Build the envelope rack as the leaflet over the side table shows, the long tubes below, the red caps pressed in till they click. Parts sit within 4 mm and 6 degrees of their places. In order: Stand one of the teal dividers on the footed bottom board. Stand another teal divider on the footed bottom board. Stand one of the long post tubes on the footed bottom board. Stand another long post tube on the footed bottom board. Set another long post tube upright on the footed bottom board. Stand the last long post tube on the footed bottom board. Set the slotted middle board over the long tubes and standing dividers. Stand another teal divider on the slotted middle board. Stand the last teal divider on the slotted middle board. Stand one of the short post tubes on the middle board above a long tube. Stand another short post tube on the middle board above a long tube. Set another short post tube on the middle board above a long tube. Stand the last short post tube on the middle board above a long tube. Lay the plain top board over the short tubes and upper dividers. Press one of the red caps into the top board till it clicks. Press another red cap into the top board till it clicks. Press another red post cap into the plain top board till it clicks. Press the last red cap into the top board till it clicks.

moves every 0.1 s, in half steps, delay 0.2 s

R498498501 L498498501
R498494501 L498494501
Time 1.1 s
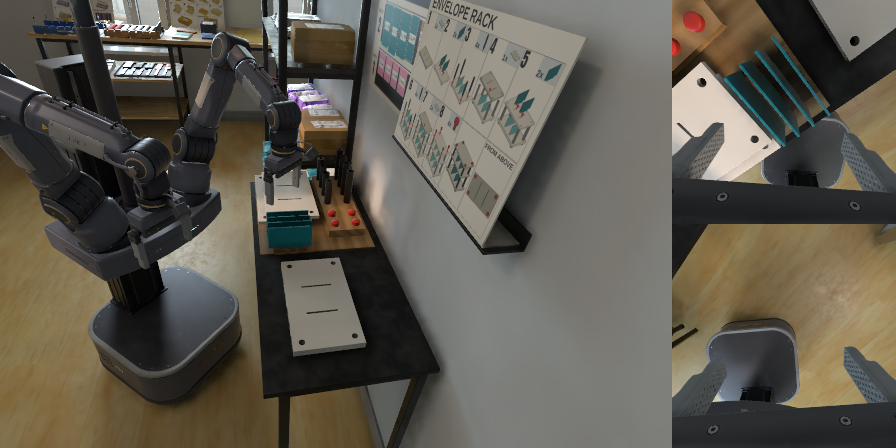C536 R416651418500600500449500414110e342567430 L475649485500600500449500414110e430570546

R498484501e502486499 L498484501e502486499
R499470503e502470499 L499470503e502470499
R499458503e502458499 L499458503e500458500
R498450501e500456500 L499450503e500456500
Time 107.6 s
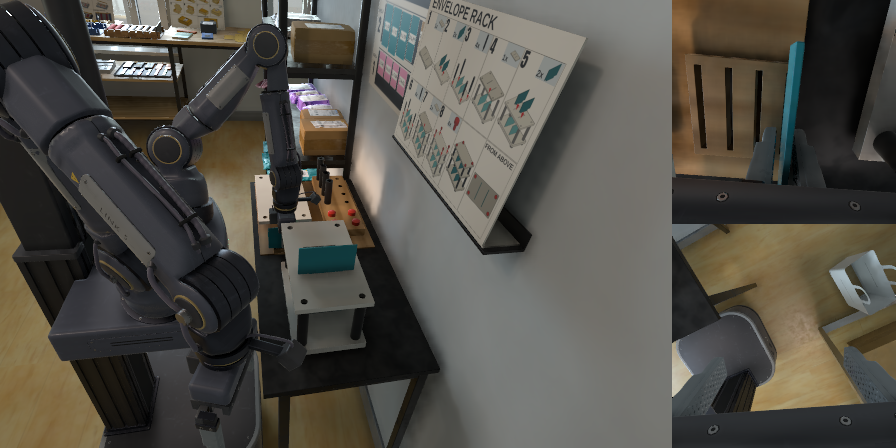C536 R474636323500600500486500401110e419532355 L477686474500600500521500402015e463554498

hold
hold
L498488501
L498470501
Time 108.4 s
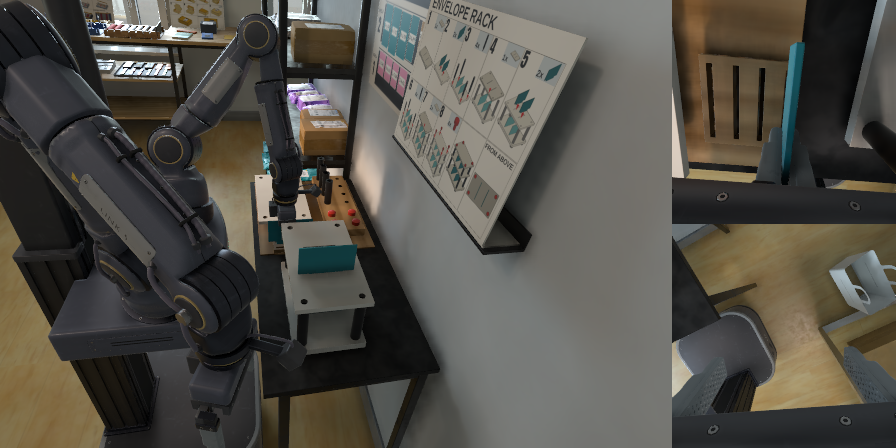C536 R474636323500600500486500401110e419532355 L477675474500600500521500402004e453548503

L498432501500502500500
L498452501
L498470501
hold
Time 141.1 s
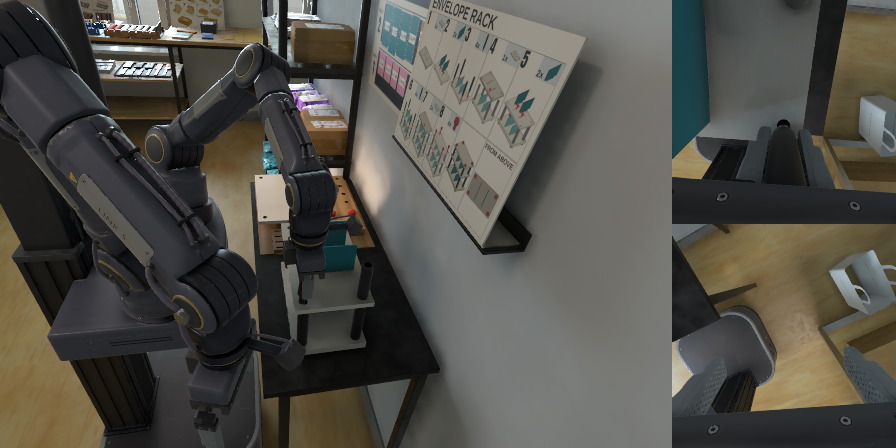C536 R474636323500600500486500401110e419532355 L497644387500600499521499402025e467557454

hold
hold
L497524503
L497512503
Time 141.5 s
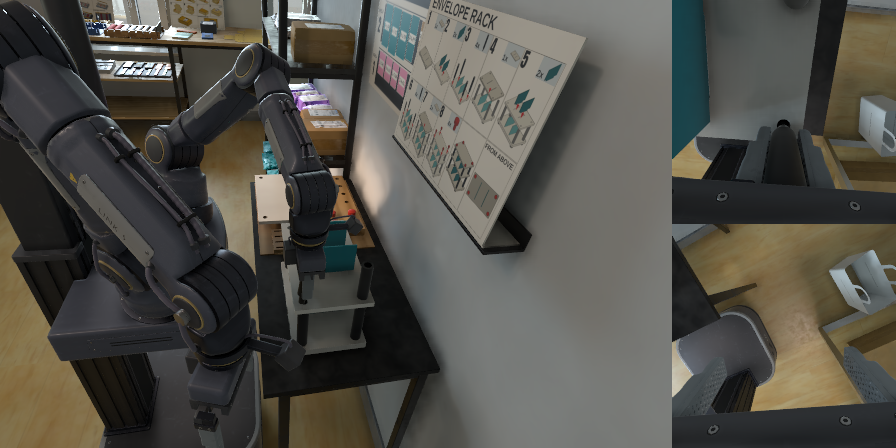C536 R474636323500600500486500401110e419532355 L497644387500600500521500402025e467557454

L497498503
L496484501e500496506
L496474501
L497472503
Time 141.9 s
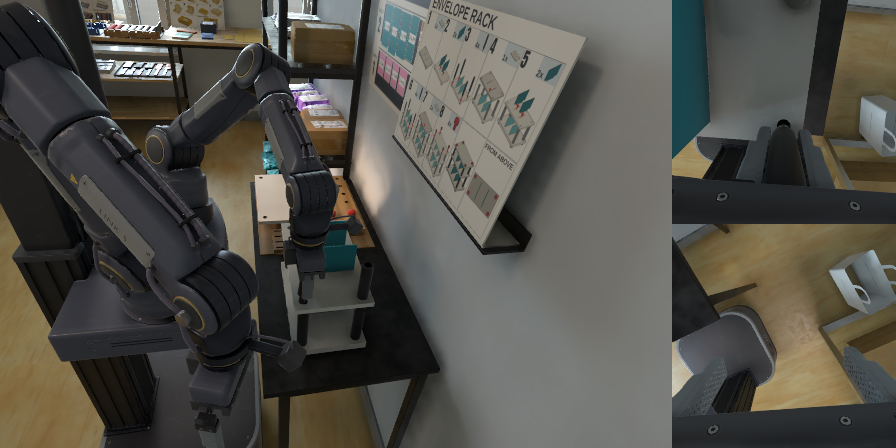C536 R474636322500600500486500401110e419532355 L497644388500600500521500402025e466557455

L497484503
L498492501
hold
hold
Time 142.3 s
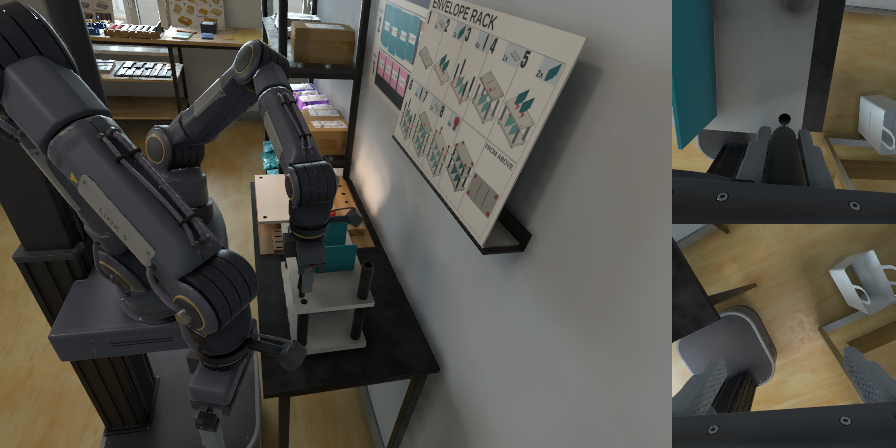C536 R474636323500600500486500401110e419532355 L496639388500600500521500402025e466556456

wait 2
L499510503
L501522502
L503524501
L501516502
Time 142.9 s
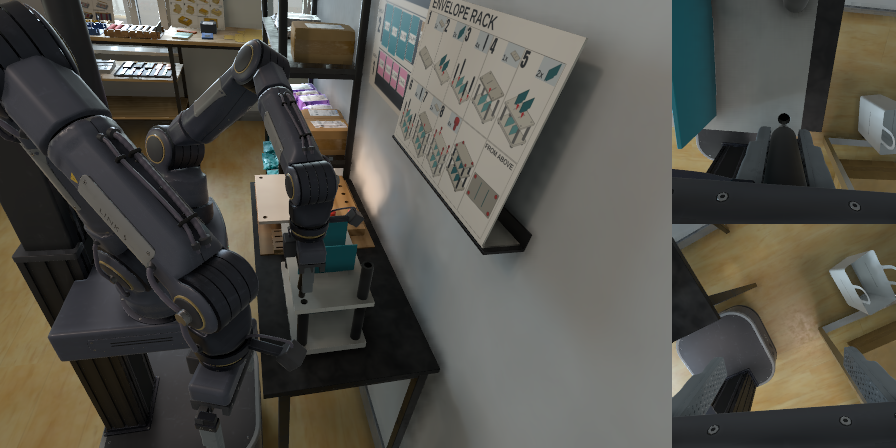C536 R474636323500600500486500401110e419532355 L496641388500600500521500402025e466556455

L499510503
hold
hold
L497514503
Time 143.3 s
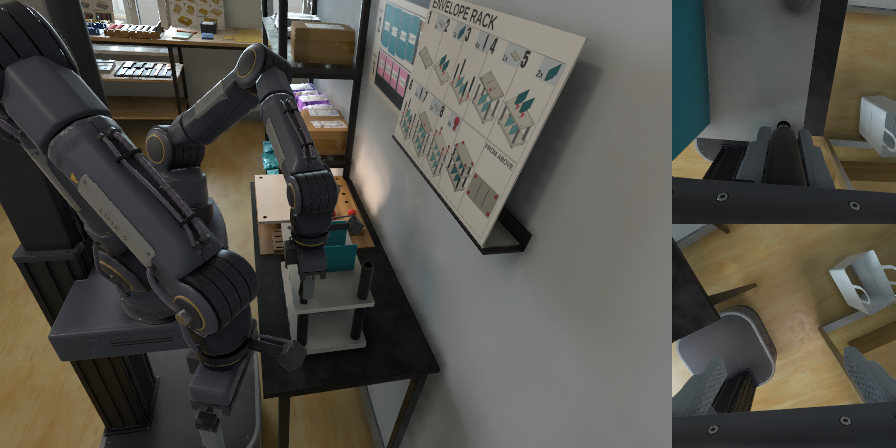C536 R474636323500600500486500401110e419532355 L497644388500600500521500402025e467557455

L497524503
L497534503
L497544503
hold
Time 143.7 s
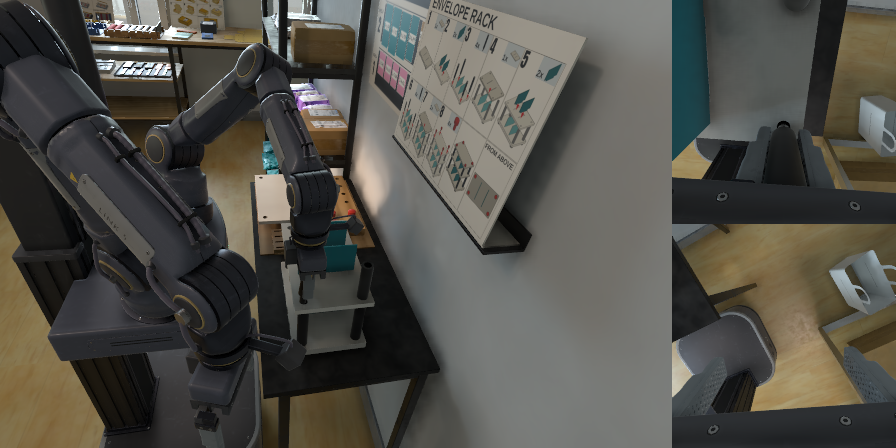C536 R474636323500600500486500401110e419531355 L497644388500600499521499402025e467557455

hold
hold
L499532503
L499518503
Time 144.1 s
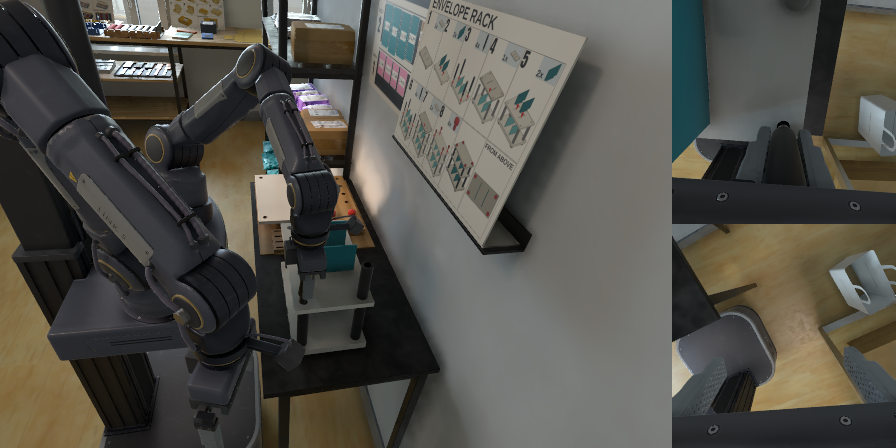C536 R474636323500600500486500401110e419532355 L497644388500600499521499402025e467558455

L497502503
L497486503
L497474503
L496470501
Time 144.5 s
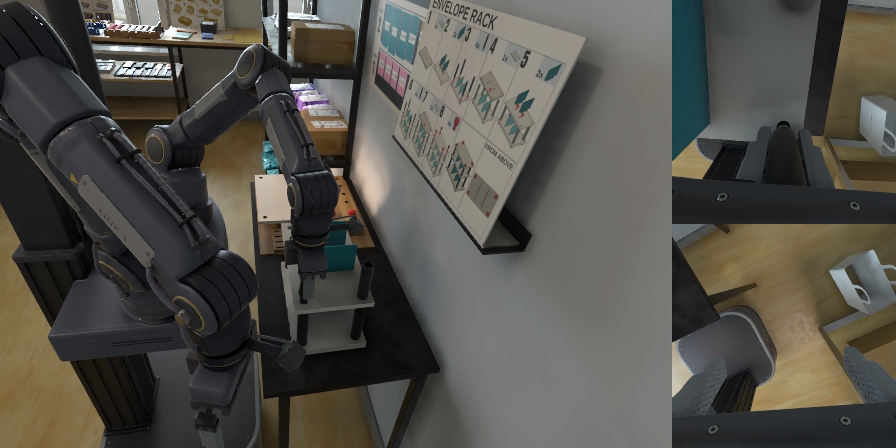C536 R474636322500600500486500401110e419532355 L497644388500600500521500402025e467557455

L496482501
hold
hold
hold
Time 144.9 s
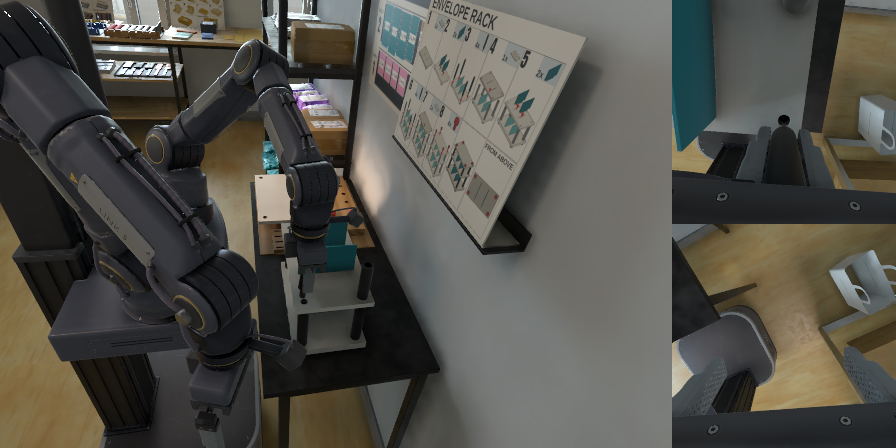C536 R474636323500600500486500401110e419532355 L497639388500600500521500402025e466555455

hold
hold
hold
L498500501
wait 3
L496510501
L496522501
L497524503
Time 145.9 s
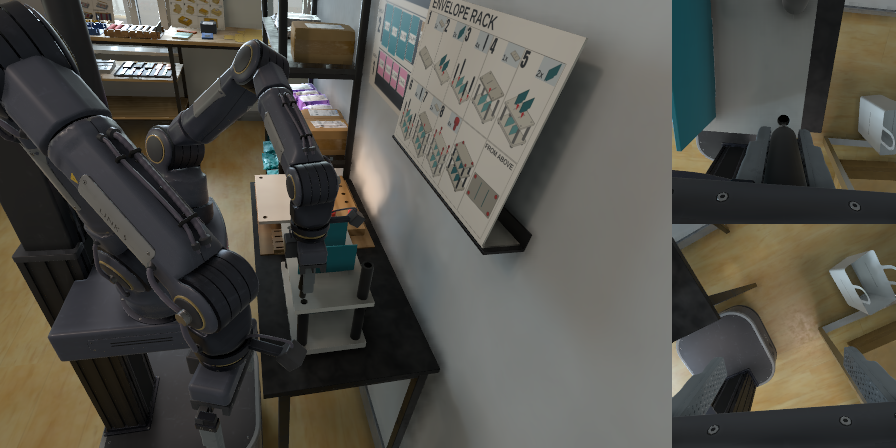C536 R474636323500600500486500401110e419532355 L497640388500600500521500402025e466556455

L497516503
L496508501
hold
hold
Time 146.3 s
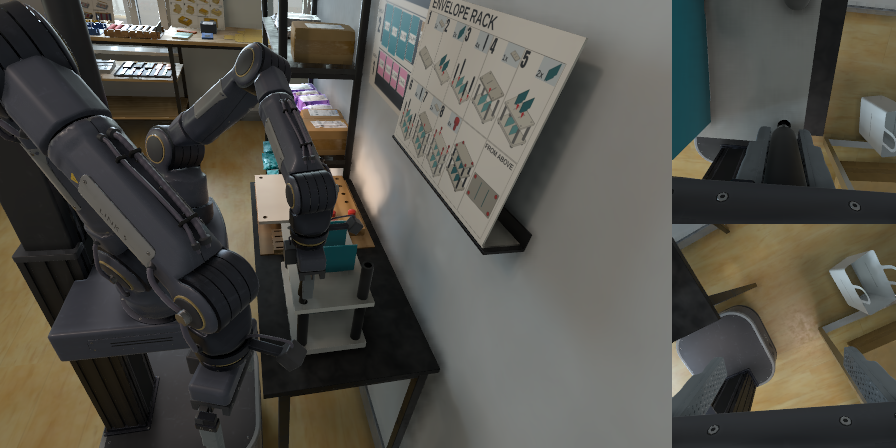C536 R474636323500600500486500401110e419532355 L497644388500600500521500402025e466557455

L496494501e503504503
L496482501e501500504
L498474501
L498476501
hold
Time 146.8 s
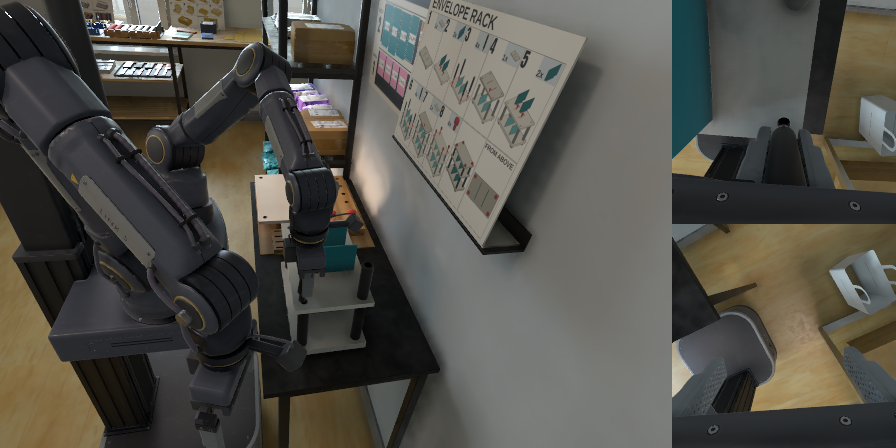C536 R474636323500600500486500401110e419532355 L497642388500600500521500402025e467557455

L499494503
hold
hold
L499510503502500499500
L499522503
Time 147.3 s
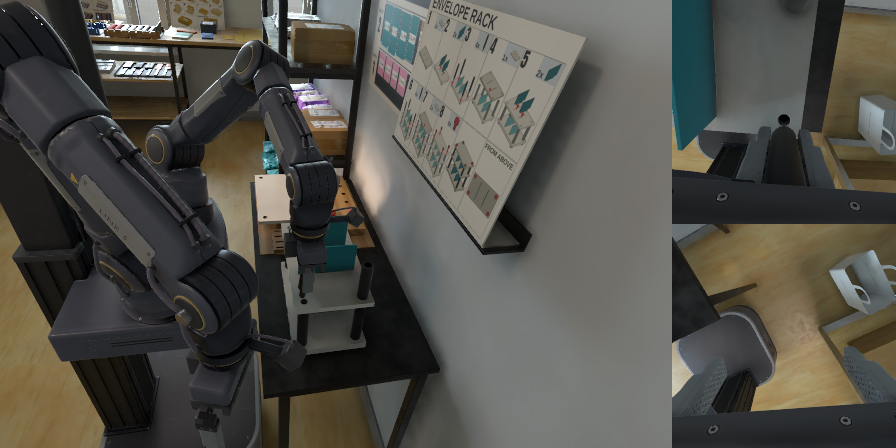C536 R474636323500600500486500401110e419532355 L497639388500600500521500402025e466556456

L499524503
L499518503
L497510503
hold
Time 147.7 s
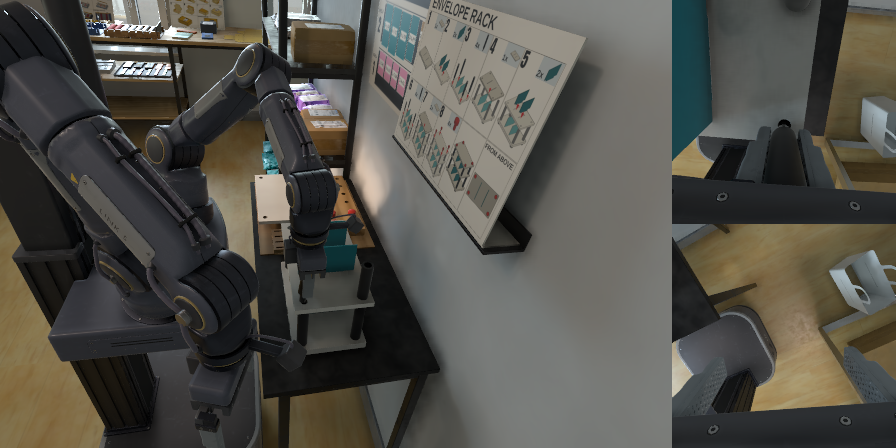C536 R474636323500600500486500401110e419532355 L497644388500600501521501402025e467557455

hold
L497492503
L497482503
L498476501
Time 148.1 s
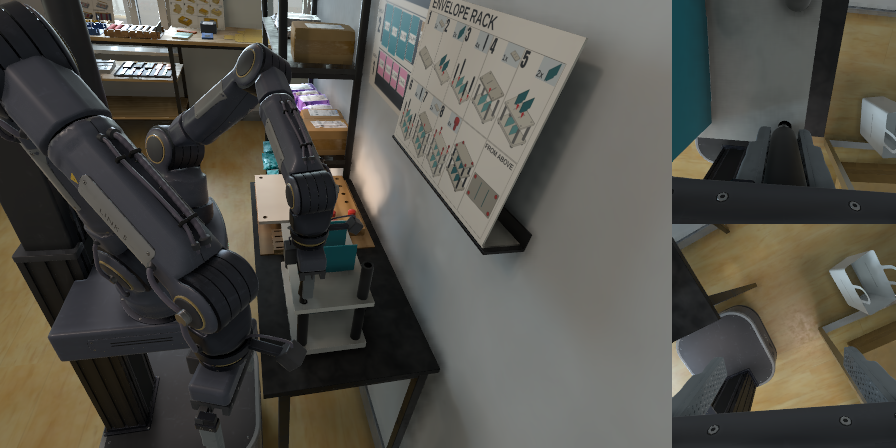C536 R474636323500600500486500401110e419532355 L497644388500600501521500402025e467557455

L498476501
L498484501
hold
hold
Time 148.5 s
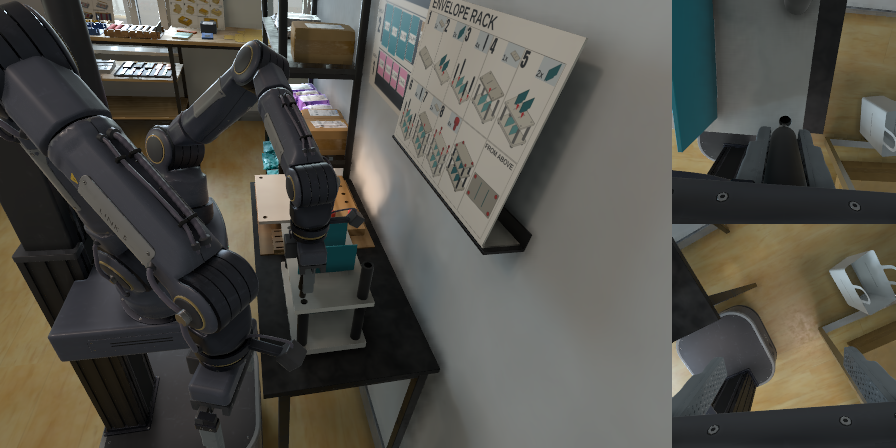C536 R474636323500600500486500401110e419532355 L497639388500600501521501402025e466556455

L497512499
L499522498
L499524498
L498518501
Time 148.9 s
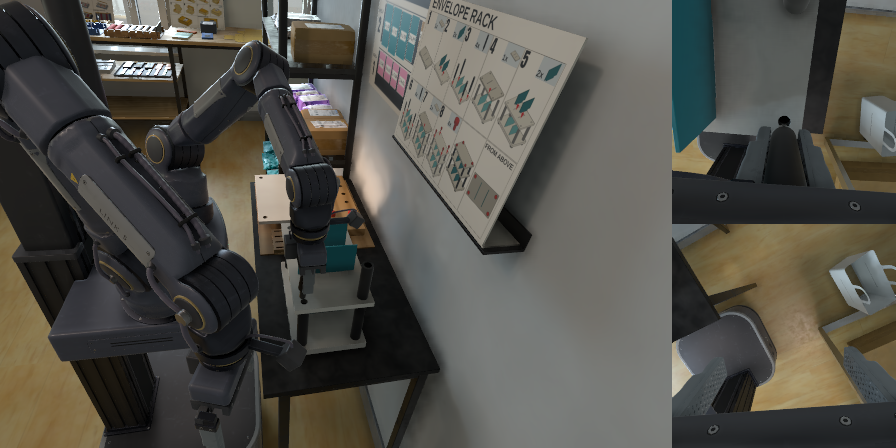C536 R474636323500600500486500401110e419532355 L497641388500600501521501402025e466556455

hold
hold
hold
L496494501
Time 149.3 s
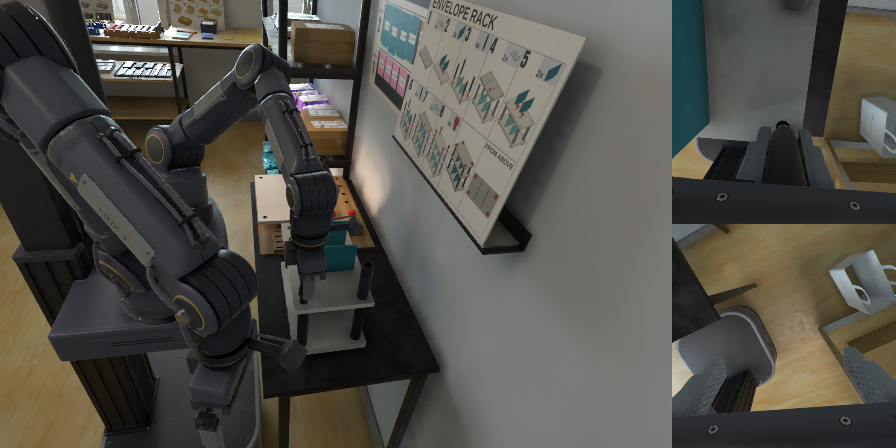C536 R474636323500600500486500401110e419532355 L497644387500600500521500402025e467557454

L496482501
L498474501
L499476503
L499486503
L496494501
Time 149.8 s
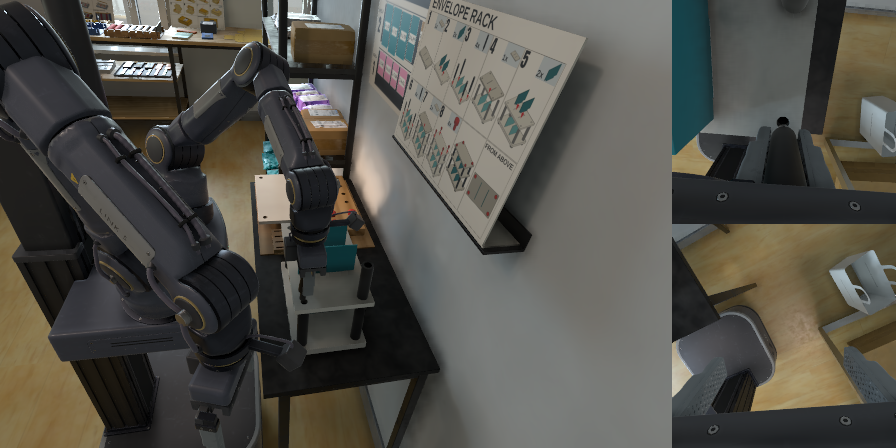C536 R474636323500600500486500401110e419532355 L497640387500600501521501402025e466556454

L496498501
hold
L499500503
L501510504
L501520504
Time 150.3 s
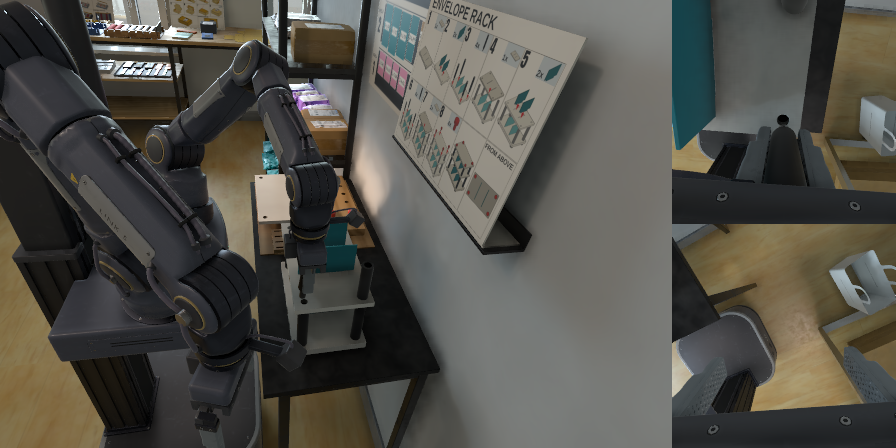C536 R474636323500600500486500401110e419532355 L497639387500600501521501402025e465556455

L501524504
L499518503497500499500
hold
L496502501
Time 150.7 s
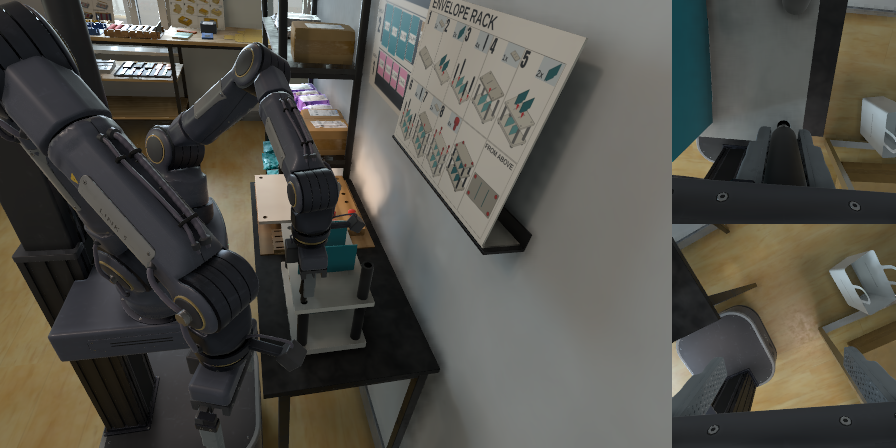C536 R474636323500600500486500401110e419532355 L497643388500600501521501402025e466557454

Le507506502
hold
hold
hold
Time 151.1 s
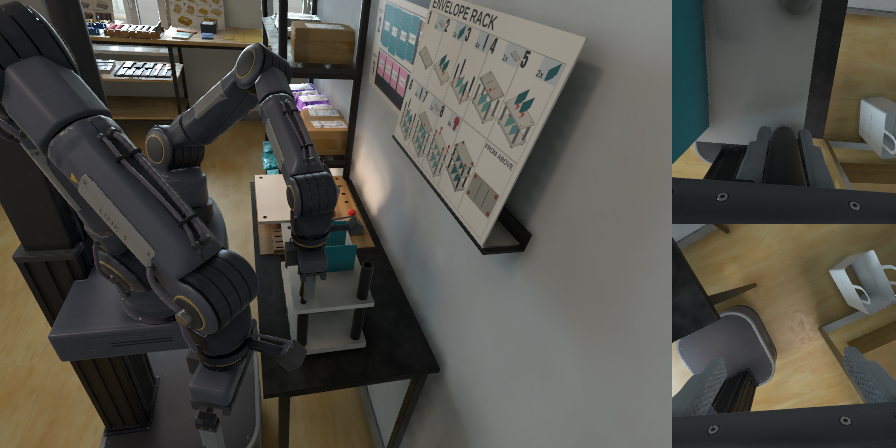C536 R474636323500600500486500401110e419532355 L497645388501600500521500402025e467558455

L498510501
L498520501
L499526503
L499520503
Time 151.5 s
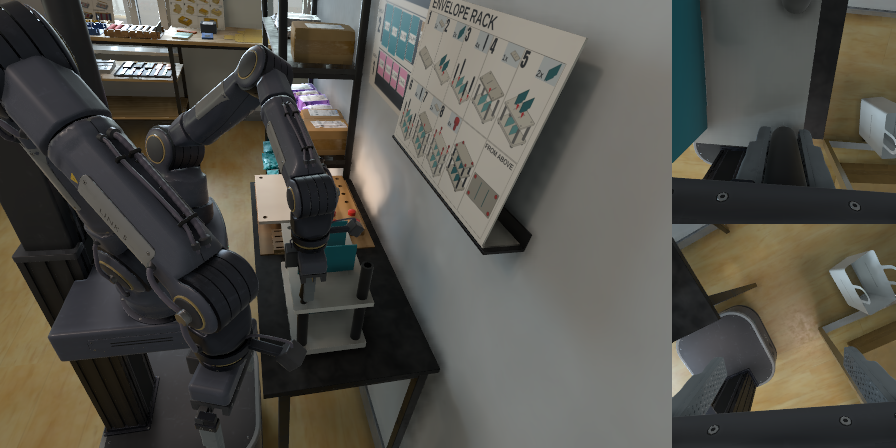C536 R474636323500600500486500401110e419532355 L497647388501600500520500402025e468558454

L497522503501500502500
hold
hold
hold
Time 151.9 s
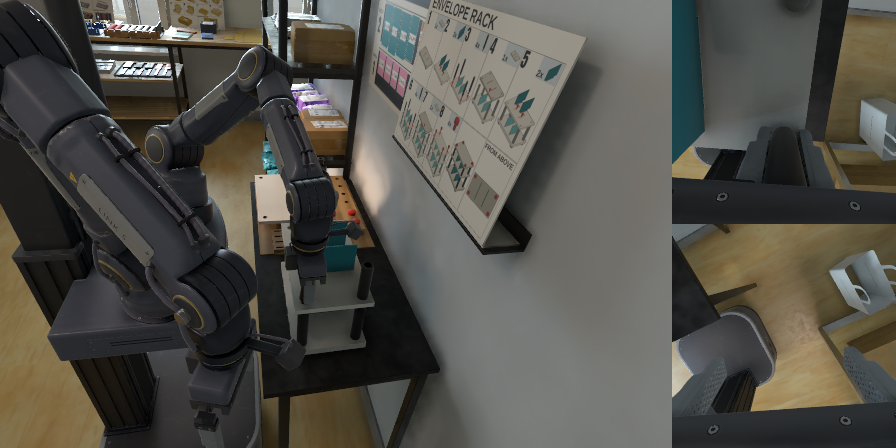C536 R474636323500600500486500401110e419532355 L498647388501600500520500402025e468558454

L497506503
L497490503
L496476501
L498468501
L497478503
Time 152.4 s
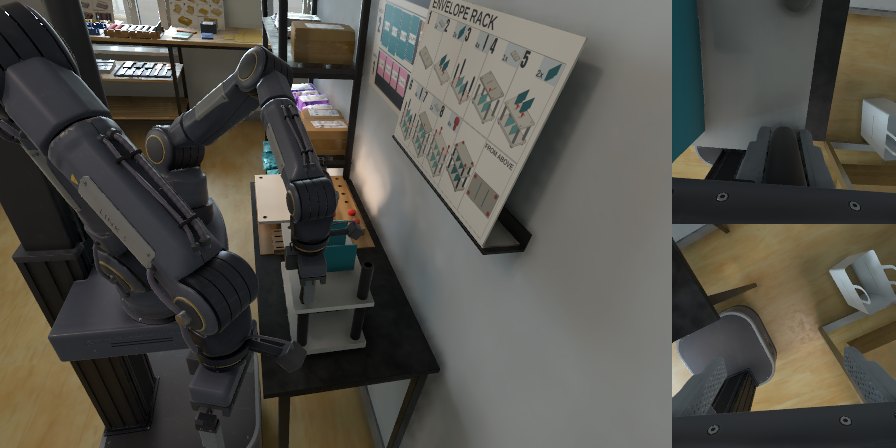C536 R475636322500600500486500401110e419532355 L498645388500600500520500402025e467558454

hold
L498498501
hold
hold
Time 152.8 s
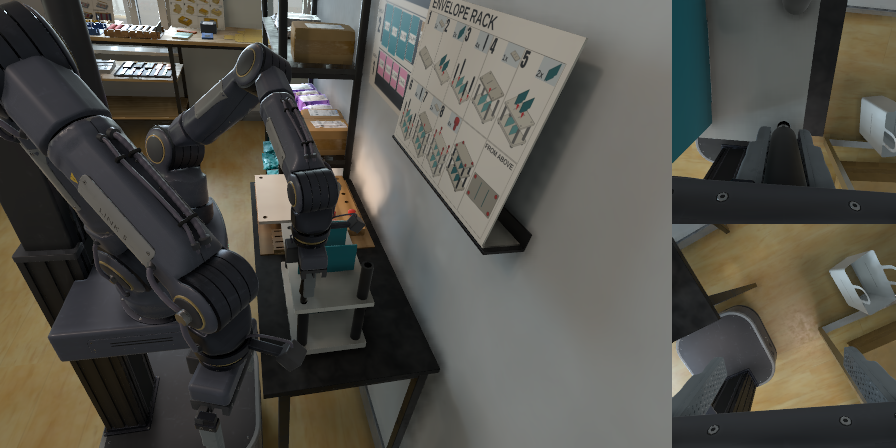C536 R474636323500600500486500401110e419532355 L497643388500600500520500402025e467557455

L494502502
L490506501
L492508501
L496510501
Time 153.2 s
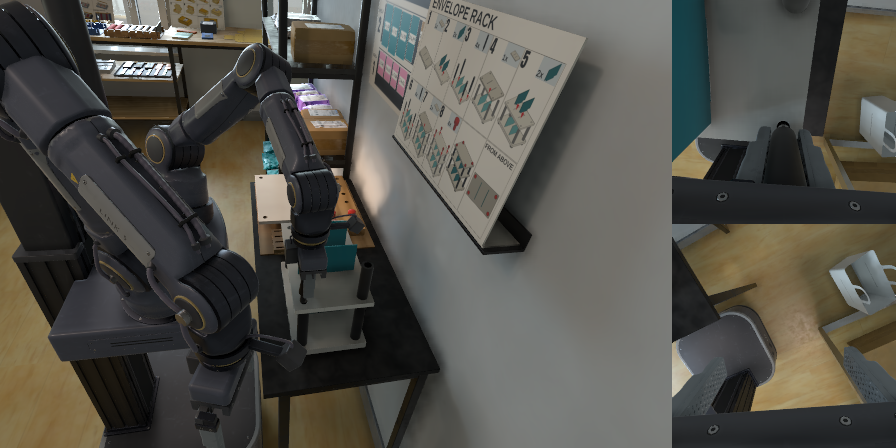C536 R474636323500600500486500401110e419532355 L497643388500600500521500402025e467557455

hold
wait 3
L496498501
L497484503
L499474503
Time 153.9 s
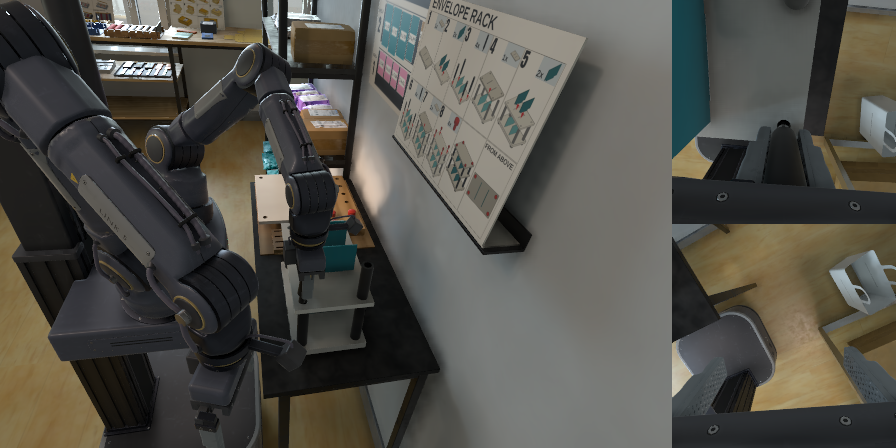C536 R474636323500600500486500401110e419532355 L497644388500600500521500402025e467557455

L498472501
L496482501
hold
hold
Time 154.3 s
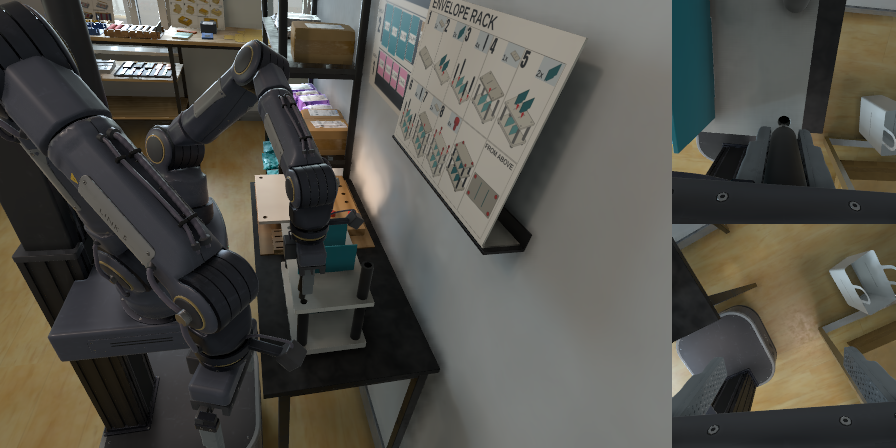C536 R474636323500600500486500401110e419532355 L497640388500600500520500402025e466556455

hold
L499502503501500496500
L501506502501500491500
L500506500501500491500
L498506501501500491500
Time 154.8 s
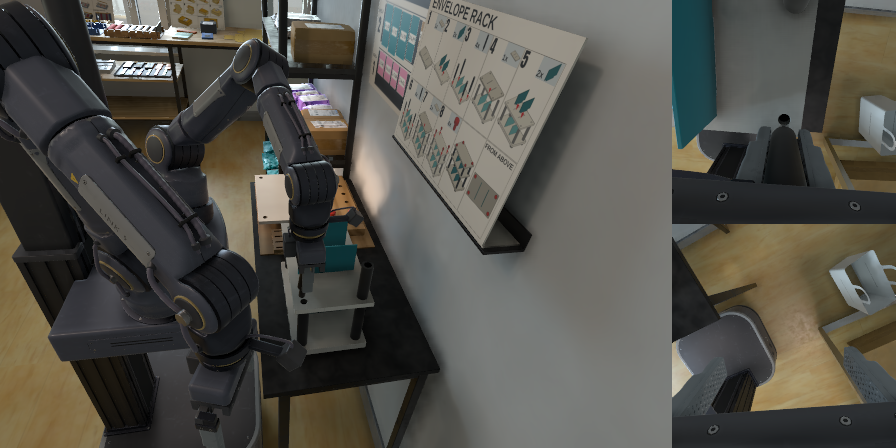C536 R474636323500600500486500401110e419532355 L497640388502600500520500402025e465555455

L501506502501500491500
L499506503501500491500
hold
hold
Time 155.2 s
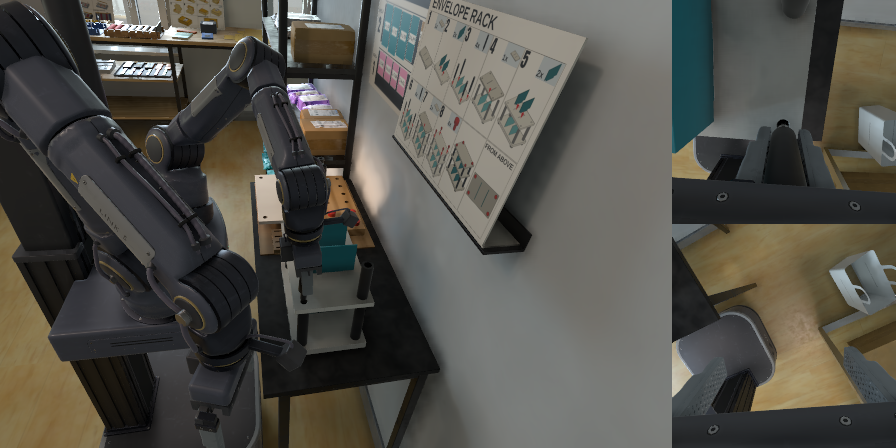C536 R474636323500600500486500401110e419532355 L497641388508600502520500402025e463554454

L499498503
hold
hold
L498504501
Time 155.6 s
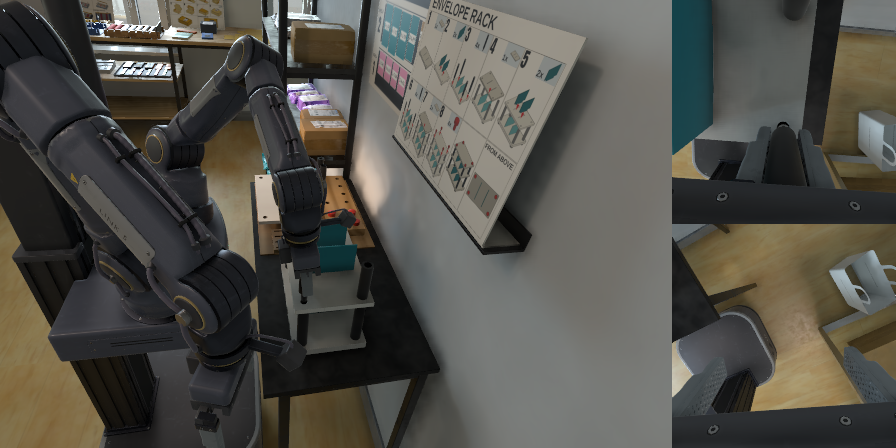C536 R474636323500600500486500401110e419532355 L497642388510599502520500402025e463553454

L498512501
L499514503
L497512503
L496508501
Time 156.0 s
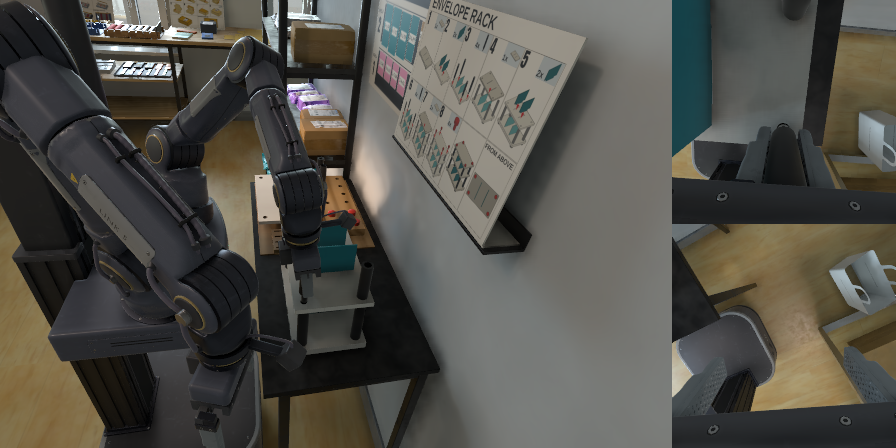C536 R474636323500600500486500401110e419532355 L497644388510599502520500402025e463554453

hold
hold
L499498503
hold
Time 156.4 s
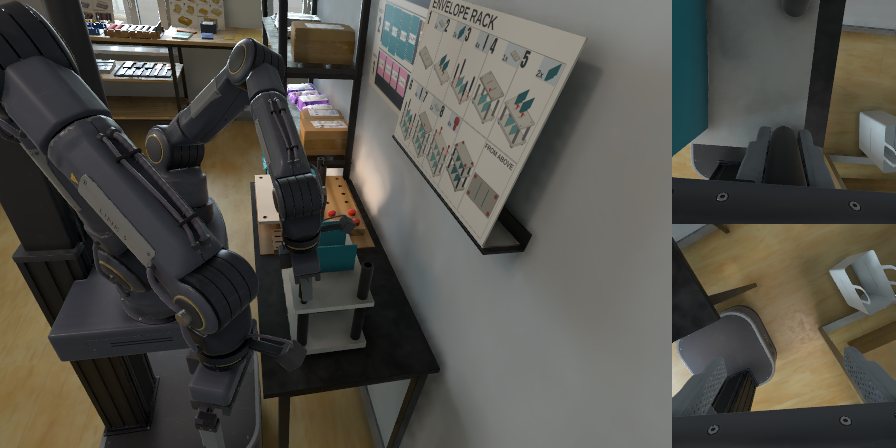C536 R474636323500600500486500401110e419532355 L497645388510599502520500402025e464555453

hold
L498508501
L498520501e511512496
L497524503
L499520503
L498512501
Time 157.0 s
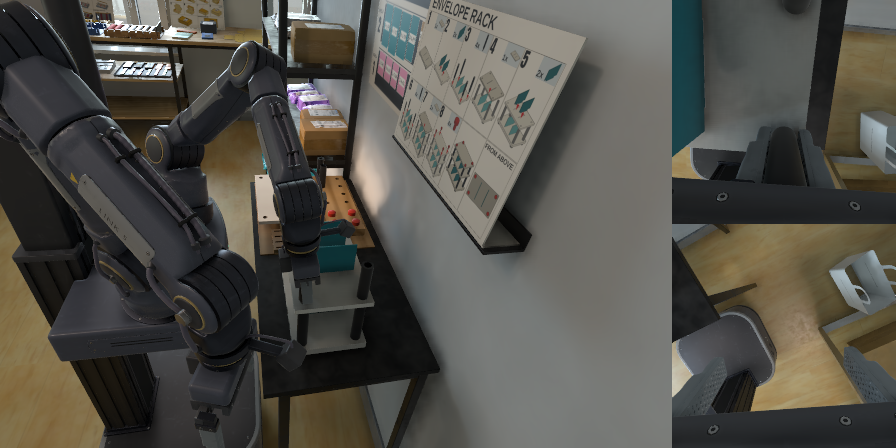C536 R475636323500600500486500401110e419532355 L497649388510599502520500402025e465556453

hold
hold
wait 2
L499502503500500500516
hold
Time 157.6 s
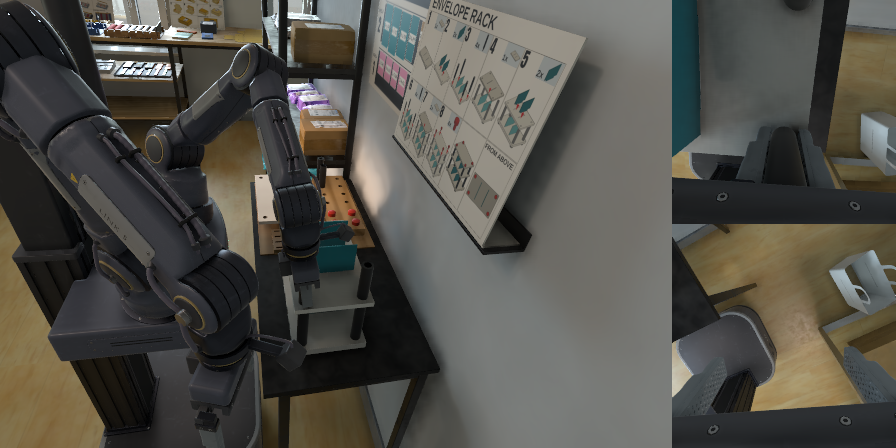C536 R474636323500600500486500401110e419532355 L497650388510599502521500402025e465557452

hold
hold
L499498503
L499482503
L498458501
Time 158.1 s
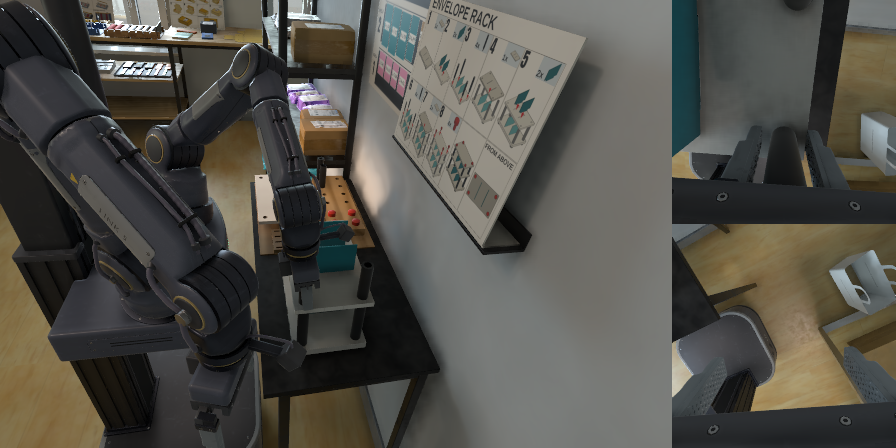C536 R474636323500600500486500401110e419532355 L497650388510599502521500402041e465557452

L496426501
L496404501
L496396501
L497402503
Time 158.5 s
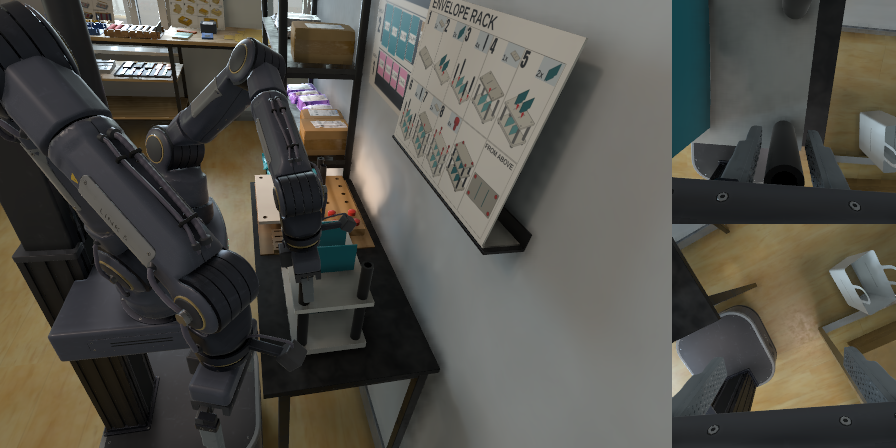C536 R474636323500600500486500401110e419532355 L497639388510599502521500402041e462552455

L498422513e487484519
L500446525
L501476548501500502500
L499500568
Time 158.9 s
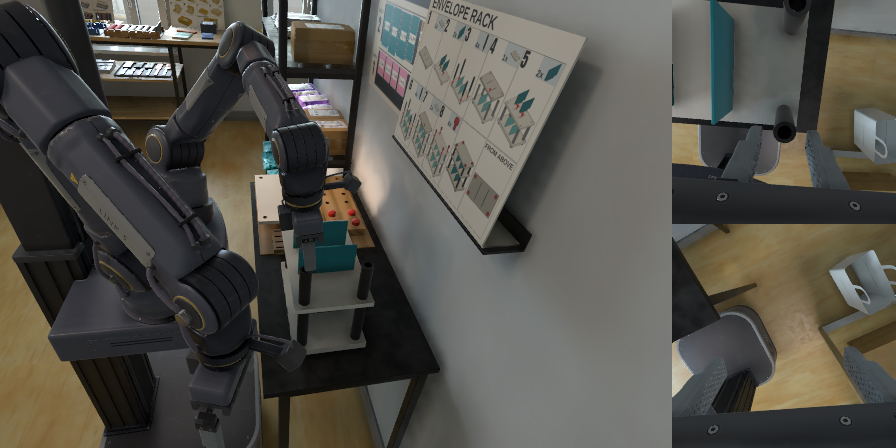C536 R474636322500600500486500401110e419532355 L497620390510599502520500402041e458548459

L502512590
L502516604
L500516609499500503500
L500516609
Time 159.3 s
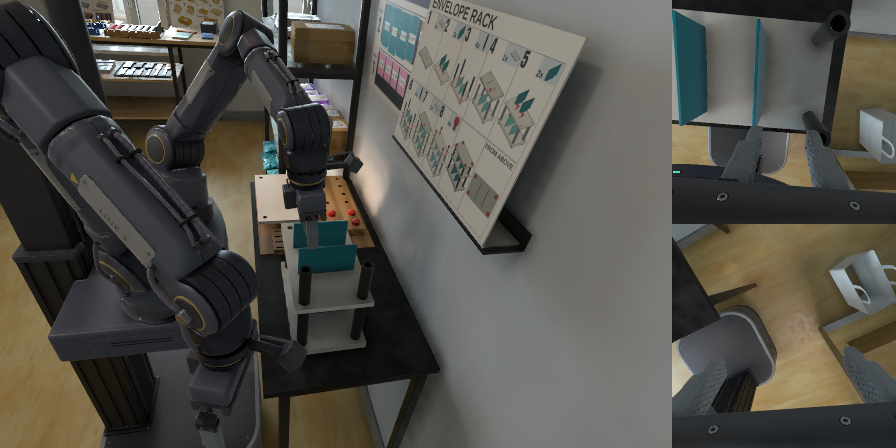C536 R474636323500600500486500401110e419532355 L498620402509600502520500402041e456544469

L502518611501500502500
L502518611501500502500e472494570
L500518611
L500518611501500502500
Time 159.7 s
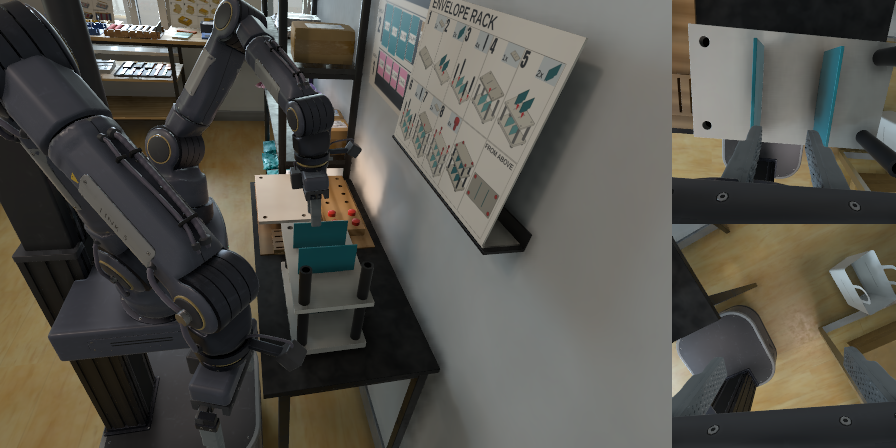C536 R474636323500600500486500401110e419532355 L499624429508600501520500402041e448540489

L501520609
L502520611501500502500
L501522609499500503500
L501522607
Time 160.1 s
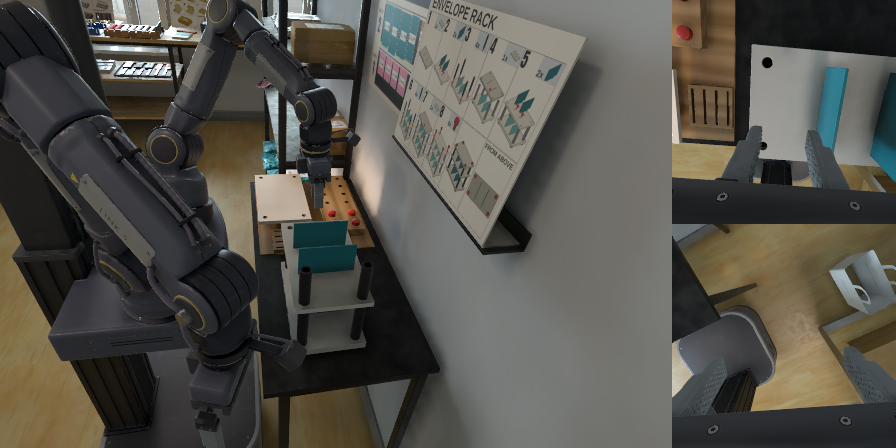C536 R474636323500600500486500401110e419532355 L499629452507600501520500402041e440539501

L500524609501500502500
L500522611
L501522609501500502500
L503522606
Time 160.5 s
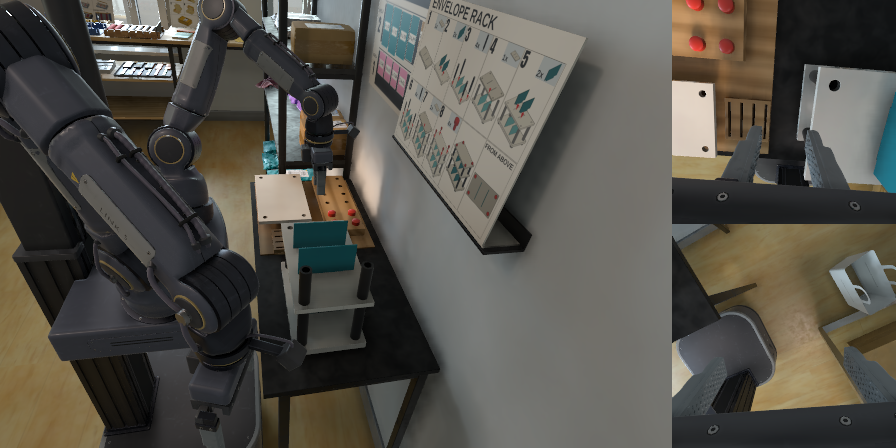C536 R474636323500600500486500401110e419532355 L500634476505600501520500402041e434540508

L502524611501498502500
L501524609e496516533
L501524609501500502500
L501524609
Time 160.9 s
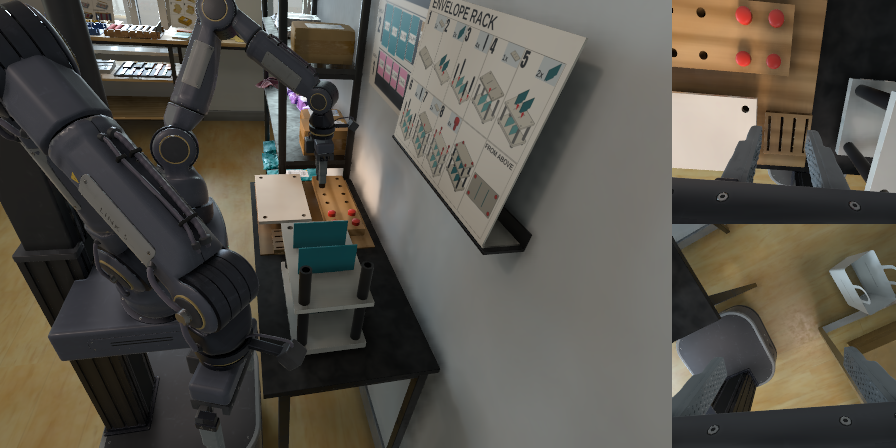C536 R474636323500600500486500401110e419532355 L501639499504600500521500402041e432542514

L501522607501500502500
L501522609
L501524607
L501524607501500502500
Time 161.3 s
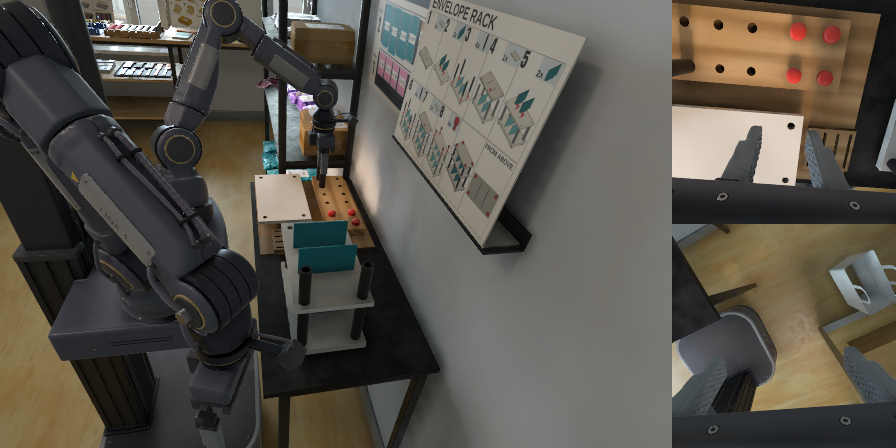C536 R474636323500600500486500401110e419532355 L502645523502600500520500402041e433547521

L501522607
L502524604
L502528596
L500530580501500502500
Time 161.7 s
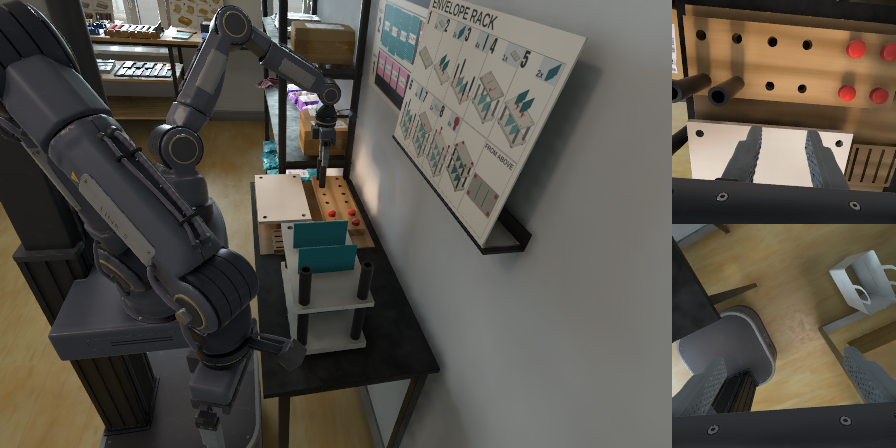C536 R474636323500600500486500401110e419532355 L502650546501600500520500402041e437554528

L499530549
L499530523
L498518507
hold
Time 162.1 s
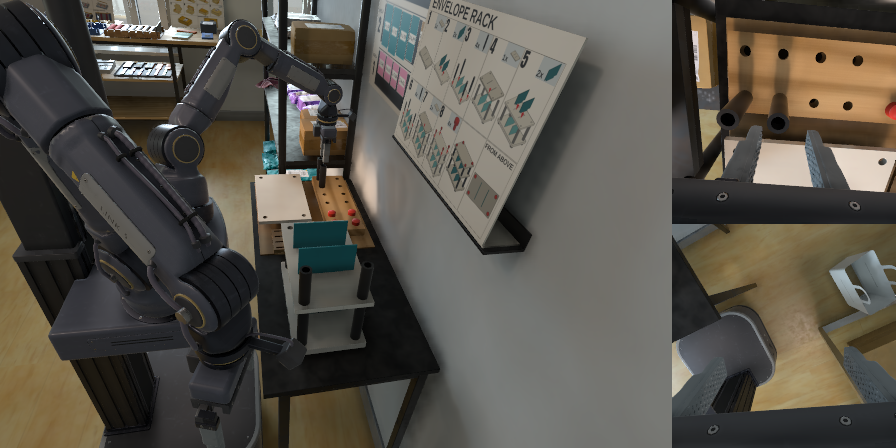C536 R474636323500600500486500401110e419532355 L503657561500600499520500402041e440561534

hold
L499498498
hold
hold
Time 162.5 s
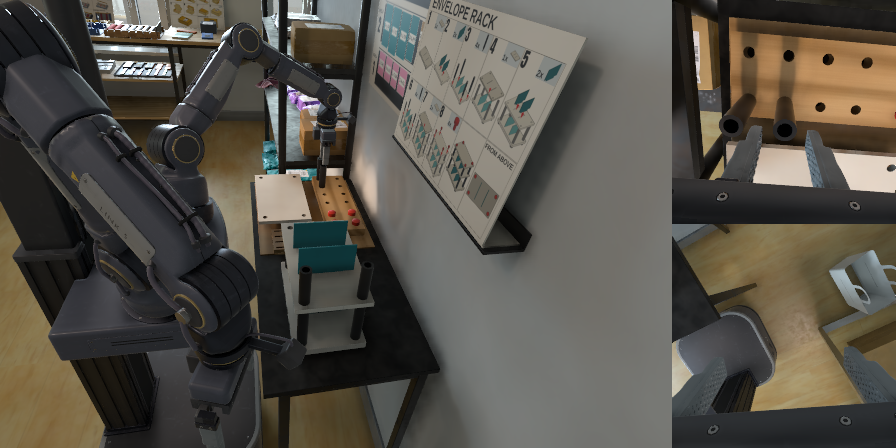C536 R474636323500600500486500401110e419532355 L503658561500600500520500402041e440561534

L499498498
L499498496
hold
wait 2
L498512501
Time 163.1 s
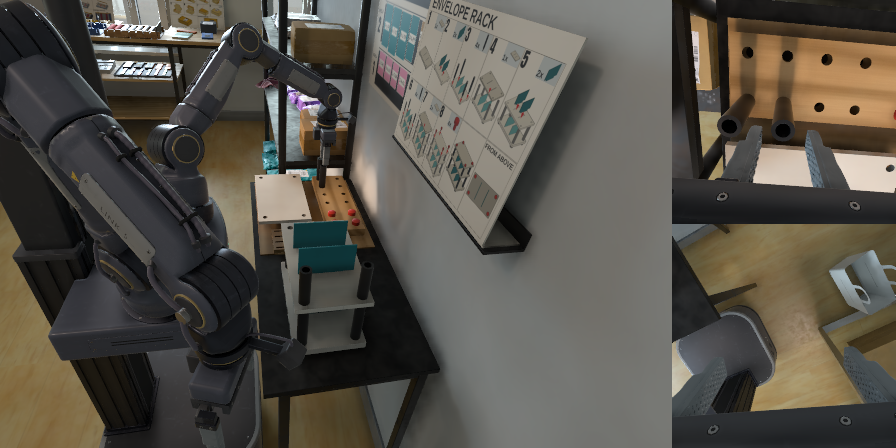C536 R474636323500600500486500401110e419532355 L503658561500600500520500402041e440561533

L498528501e504516511
L497548499
L497558499
L497558499
